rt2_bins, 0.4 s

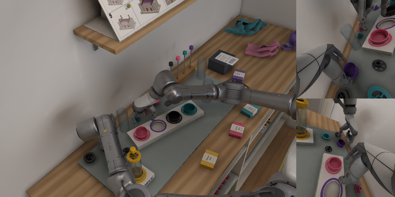R 715 84 108, 0 0 -100, 69 72 0, 44, tips 12 9 134, 17 90 135, 7 47 72, -11 45 64. L 805 253 67, 0 0 -100, -65 76 0, 42, tips 12 -10 134, 17 -91 136, 7 -47 80, -11 -44 71. Base. Camera 92 701 1084, 50 -52 -69, -76 -64 -6

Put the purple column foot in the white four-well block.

0 139 65 159 129 127 100 150 128 129 128 128 128 128 128 128 132 128 128 131 128 128 127 128 128 128 139 128 137 128 128 119 128 128 127 130 129 128 130 128 128 128
